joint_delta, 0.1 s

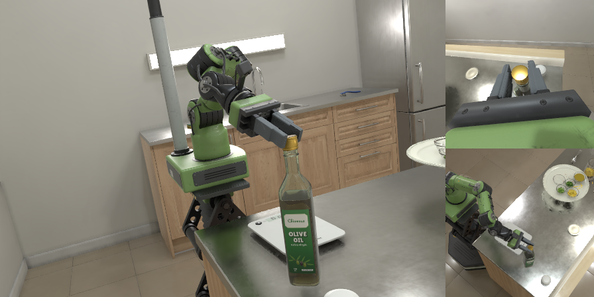R joints 79 61 -72 62 -65 -26 -157, -7 -672 302, 29 -85 -45, -95 -32 -1, 32. Torso joints 328. Camera -332 -1328 460, 28 94 -22, 94 -31 -16

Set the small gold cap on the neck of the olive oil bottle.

R514503499452491547530468
